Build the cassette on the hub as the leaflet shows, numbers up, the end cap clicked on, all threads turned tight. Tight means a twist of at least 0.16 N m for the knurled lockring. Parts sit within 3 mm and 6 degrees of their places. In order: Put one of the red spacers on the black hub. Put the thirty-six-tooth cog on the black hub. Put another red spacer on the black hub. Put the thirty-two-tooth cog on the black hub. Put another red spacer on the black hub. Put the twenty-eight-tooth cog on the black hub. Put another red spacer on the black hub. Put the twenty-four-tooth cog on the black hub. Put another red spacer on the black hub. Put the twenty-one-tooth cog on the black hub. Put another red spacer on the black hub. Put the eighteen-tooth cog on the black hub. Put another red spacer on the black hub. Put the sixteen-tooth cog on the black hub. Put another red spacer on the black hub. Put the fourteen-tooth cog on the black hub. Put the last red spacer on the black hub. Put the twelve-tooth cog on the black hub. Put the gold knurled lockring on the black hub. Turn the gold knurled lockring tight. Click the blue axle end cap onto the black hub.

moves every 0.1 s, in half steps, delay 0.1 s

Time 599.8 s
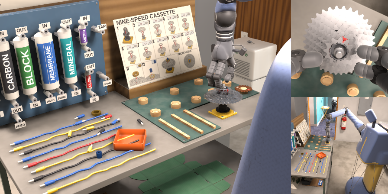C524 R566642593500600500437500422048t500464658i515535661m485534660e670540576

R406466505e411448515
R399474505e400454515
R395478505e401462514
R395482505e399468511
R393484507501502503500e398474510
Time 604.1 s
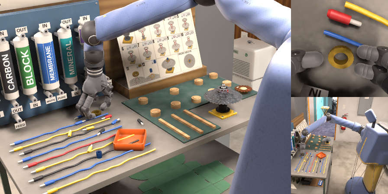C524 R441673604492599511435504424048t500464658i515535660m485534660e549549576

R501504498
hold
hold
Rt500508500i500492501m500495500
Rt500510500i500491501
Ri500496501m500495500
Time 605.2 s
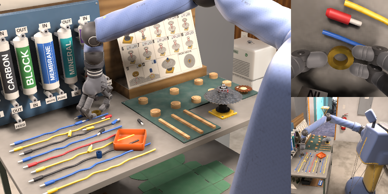C524 R441673604492599511435503424034t500470659i515527659m485527660e549550576

Rt500508497i500494499m500495498
Rt500506498i500494499
hold
Rm500495499
Ri500494499
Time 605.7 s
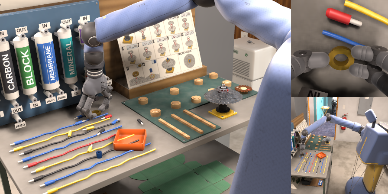C524 R441673604492599511435503424030t500473658i515526658m485526659e549550576

Rt500506498
hold
R503492497e495496496
R504476495
R507454492502492501500
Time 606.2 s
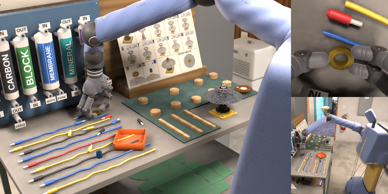C524 R441673604492599511435503424030t500473658i515525659m485526660e549549576

R515434488503482499500
R528422486504466495500
R544414483504450493500e544456506
R560414484504438493500e563456512
R574426486503436491500t500505498e571450509
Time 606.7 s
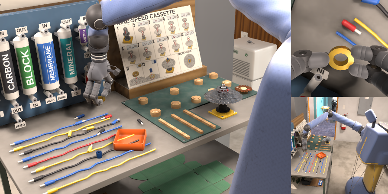C524 R448655601492599512460508409030t500473658i515525659m485526660e557537576

R580438486503434491500e568446504
R581450485503434491500e568454504
R580460488501432490500e571482515
R580466493497432489500e566494516
R579472497496432488500
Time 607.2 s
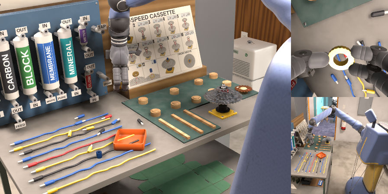C524 R469641598492599511521512403030t500473658i515525659m485525660e578525578

R575476497497434489500
R575478497497434489500
R574482499495434490500i500495499m500497499
R574486499493432489500
R573486501494432492500e550504508
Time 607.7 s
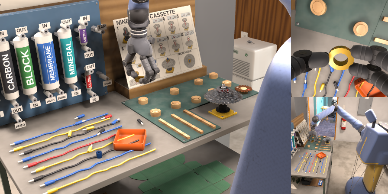C524 R489636598496600504574505433030t500473658i515525659m485526660e595519579

R572488499496434494500e556510510
R575490495497434497500e562500504
R577492492499432497500
R579492490499432497500
R579494490499432497500
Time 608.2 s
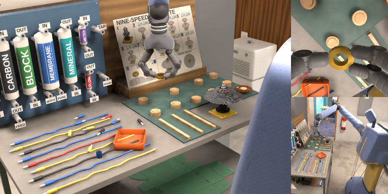C524 R509634598499600500599501489030t500473658i515525660m485526660e612518579

R581496491499432497500t500504499i500495498
R583498490499432497500
R583498490500434500500e583530504
R586500488500434500500e589536504
R592504490500432500500
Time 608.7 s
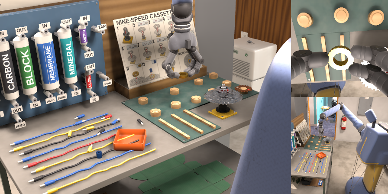C524 R531634595499600500587501549030t500473659i515525659m485525660e633519578

R592502488501432498500
R595504487499432497500
R597508488499436497500e590532483
R597512488501440498500e592540482
R583518490501450498500e578544486
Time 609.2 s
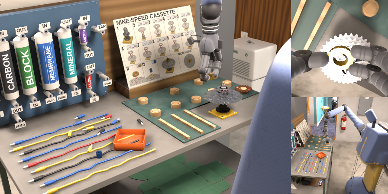C524 R556637593499600500544500590030t500473659i515525659m485525660e659527575

R558528492499468497500e552540494
R530532493499484497500e523530501
R510528495e507518504
R503518499
R501506498
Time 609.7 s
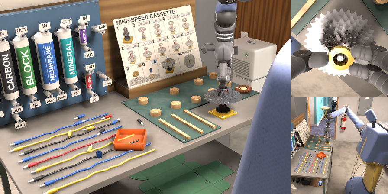C524 R567644592500600500523500597030t500473659i515525659m485525660e671536574

hold
hold
Rm500498500
hold
hold
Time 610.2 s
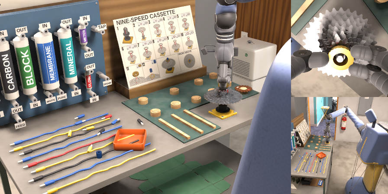C524 R567645592500600500524500597030t500473659i515525659m485526660e671536574

R497496497
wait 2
Ri500496498
Rt500504498
hold
R501496498493500496500
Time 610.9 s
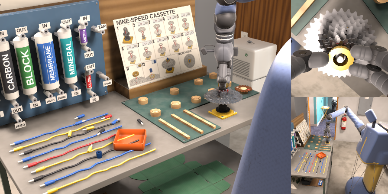C524 R567645592500600500524500597030t500473659i515525659m485526660e670536574

R501498496487500494500
R501502498491500495500
R501504498
R501502496
R501500496500500500500t500505498i500496499m500497499
